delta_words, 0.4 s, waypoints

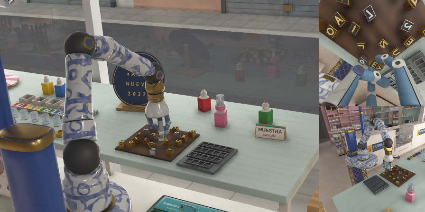R -73 872 1758, 0 100 0, 95 0 -31, 28, tips 0 28 103, 17 8 147, -17 8 147. Base. Camera 938, -3 39 92, 100 9 0

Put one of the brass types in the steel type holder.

R right 41 up 17 near 6 ccw 29 close 15t500500499i483498492m517498492 B501500500
